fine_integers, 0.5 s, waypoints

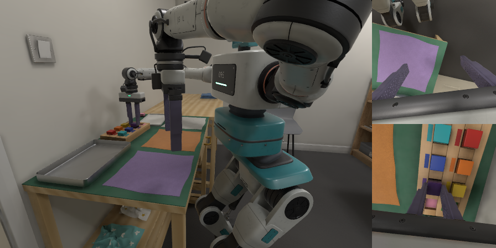R 491 -361 61, 0 0 -100, 89 -46 0, 31. L 350 175 183, 0 0 -100, 0 100 0, 128. Base. Camera 403 622 357, -19 -93 -31, -98 20 -1
49097,-36078,6149,-26824,-16289,-12,3146,34975,17488,18262,-7,31416,-3,12800,0,0,0

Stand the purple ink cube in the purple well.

49116,-36052,5343,-26824,-16291,-10,2668,34973,17486,18262,-5,31416,-2,12800,-13,-4,1
